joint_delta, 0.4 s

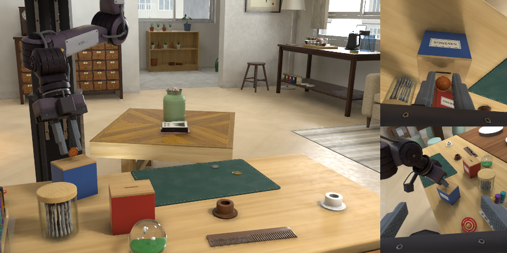R joints -1 70 -30 109 -41 31 -146, 362 -162 298, 9 90 -43, 97 -17 -16, 110. L joints -13 -4 -38 91 66 -54 5, 372 96 114, 32 22 -92, -55 84 0, 24. Torso joints 931. Base. Camera 1317 220 419, -95 16 -26, 16 99 1

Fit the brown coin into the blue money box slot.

R501500500499499501499500 L495510507494466504533495 B500500500
